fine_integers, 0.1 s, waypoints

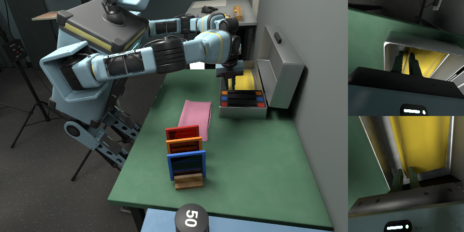R 595 24 35, 8 14 -99, 100 1 8, 16. L 594 227 30, 8 -13 -99, 100 0 8, 16. Base. Camera 570 -889 542, -21 78 -58, 98 20 -9
59455,2413,3461,-21639,-22030,-2494,1616,59366,22749,3020,21229,21119,-518,1615,0,0,0

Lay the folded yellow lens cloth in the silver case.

59105,1796,7661,-21656,-22062,-2566,2516,59016,22134,7219,21209,21075,-436,2515,54,22,0
